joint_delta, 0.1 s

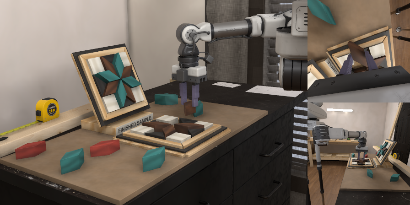R joints 74 103 -85 124 -76 87 -33, 626 -77 104, -1 -1 -100, -99 13 1, 37. Torso joints 688. Base. Camera -95 1076 460, 58 -77 -25, -80 -59 -4

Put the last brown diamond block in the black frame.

R428504493481501497511492
